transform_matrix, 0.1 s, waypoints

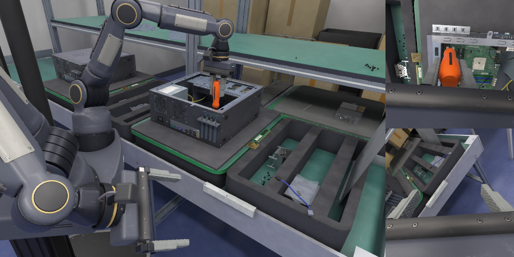R 351 -385 307, 83 32 -47, 5 -87 -50, 110. L 536 155 327, -3 -7 -100, -69 72 -3, 32. Camera 333 -728 672, 11 87 -49, 99 -12 2
right matrix: 0.560 0.052 0.827 0.351 -0.386 -0.867 0.316 -0.385 0.733 -0.496 -0.465 0.307; gripper: 0.110
left matrix: -0.719 -0.695 -0.026 0.536 -0.692 0.719 -0.071 0.155 0.068 -0.033 -0.997 0.327; gripper: 0.032

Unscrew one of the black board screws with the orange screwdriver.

right matrix: 0.560 0.053 0.827 0.351 -0.385 -0.867 0.317 -0.385 0.733 -0.496 -0.465 0.307
left matrix: -0.307 -0.951 -0.028 0.534 -0.949 0.308 -0.065 0.155 0.070 0.007 -0.998 0.324; gripper: 0.000
